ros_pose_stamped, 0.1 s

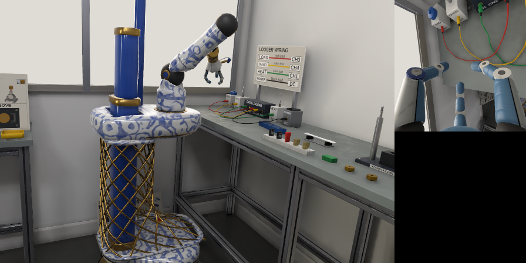R 420 221 1048, 44 47 -77, -53 -56 -64, 50, tips 0 -33 147, 28 17 146, -29 17 147. Base. Camera -535 -1439 1190, 45 86 -23, 89 -44 7
pose: {position: {x: 0.4197, y: 0.2211, z: 1.0485}, orientation: {x: -0.874, y: 0.346, z: -0.124, w: 0.318}}
gripper: {position: 0.0498}
thumb: {thumb_x: 0.0000, thumb_y: -0.0331, thumb_z: 0.1466}
index: {index_x: 0.0280, index_y: 0.0166, index_z: 0.1464}
middle: {middle_x: -0.0286, middle_y: 0.0165, middle_z: 0.1470}
base: {forward: 0.0000, left: 0.0000, turn_left: 0.000}

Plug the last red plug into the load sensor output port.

pose: {position: {x: 0.3810, y: 0.2565, z: 1.0448}, orientation: {x: -0.900, y: 0.308, z: -0.095, w: 0.293}}
gripper: {position: 0.0520}
thumb: {thumb_x: 0.0000, thumb_y: -0.0338, thumb_z: 0.1466}
index: {index_x: 0.0290, index_y: 0.0174, index_z: 0.1464}
middle: {middle_x: -0.0298, middle_y: 0.0174, middle_z: 0.1469}
base: {forward: 0.0001, left: 0.0000, turn_left: 0.000}
